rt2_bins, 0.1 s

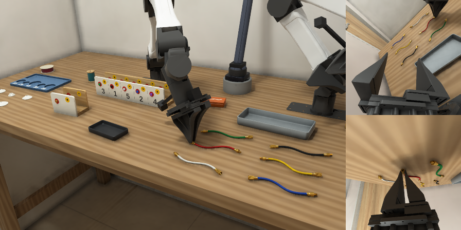R 409 39 15, 17 52 -84, -96 28 -2, 7. L 219 303 164, 86 -24 -44, -49 -60 -64, 75. Camera 1096 440 459, -76 -50 -43, -53 85 -5

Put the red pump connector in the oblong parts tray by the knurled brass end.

0 127 127 130 126 130 128 255 128 128 128 128 128 128 0
